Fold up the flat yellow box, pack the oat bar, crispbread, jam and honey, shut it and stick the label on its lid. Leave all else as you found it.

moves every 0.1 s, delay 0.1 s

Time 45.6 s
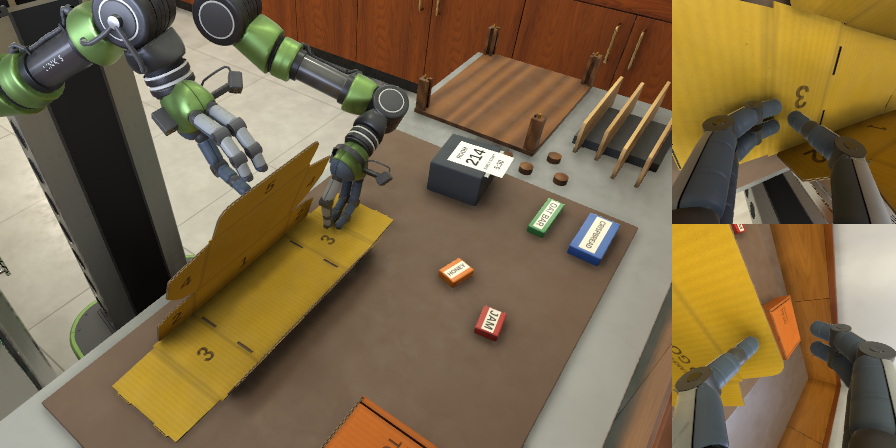C544 R466605377561553442527416452053t500465646i512535647m488535647e359598417 L499675432471587460448450431006t500512646i512489647m488489646e451597488

R455505464522522497500
R470517449530524495500 Li500470505m500469506
R479524441535525494500
R488532447536524495500t500509500i500491500m500491500 L500499501503500499500t500508500i500461503m500460504
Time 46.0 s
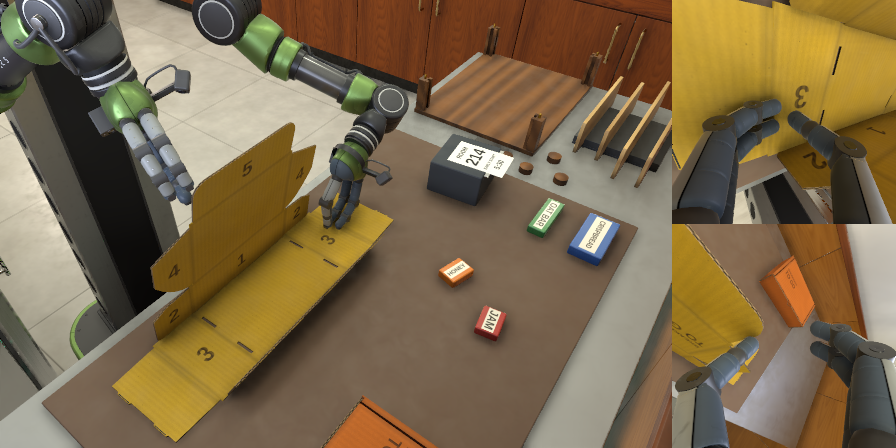C544 R451607365549566444510431428053t500465646i512535647m488535647e358598417 L499675432471587459448450431007t500512646i512489647m488488646e452597488

R499541463536523497500t500512500i500488500m500488500 L502479500506500496500t500510500i500458502m500457503
R512552487535521500500t500512500i500487500m500488500 L513469503511500492500i500458500m500457501
R523560511533519503500t500512500i500487500m500487500 L531473511515500489500m500467499
R528565527532517505500t500506498i500495498m500495498 L545484515519495490500i500504499m500498499
